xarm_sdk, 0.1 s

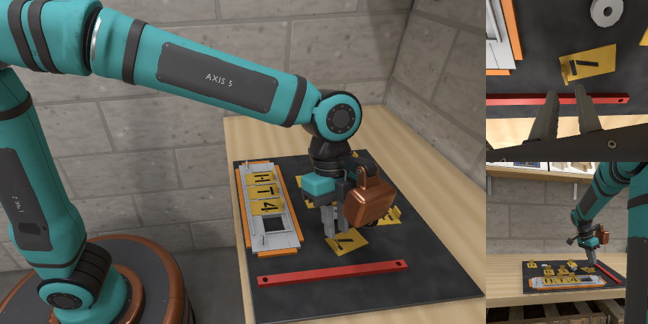R 681 98 67, 20 -27 -94, 80 60 0, 21. Camera 605 -293 507, -21 77 -60, 97 24 -3
arm.set_servo_cartesian([681.0, 97.9, 67.2, -179.9, 19.9, 126.7])
arm.set_gripper_position(162)

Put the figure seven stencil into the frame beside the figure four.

arm.set_servo_cartesian([681.7, 97.5, 65.3, -179.9, 19.8, 127.0])
